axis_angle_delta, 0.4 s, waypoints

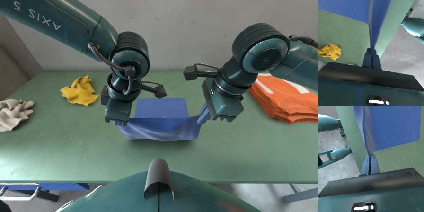R 341 -125 1004, 10 17 -98, 99 -2 10, 3. L 337 119 1001, 10 34 -94, -100 2 -9, 3. Base. Head 0 45. Camera 110 0 1286, 71 0 -71, 0 -100 0

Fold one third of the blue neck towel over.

right position: -0.6 0.0 -0.5; rotation: 0.19 0.92 -0.34 0.2; gripper: 0.0
left position: -0.5 0.0 -0.6; rotation: 0.03 0.99 -0.12 0.4; gripper: 0.0
base: 0.0 0.0 0.0
head: 0.0 -0.1
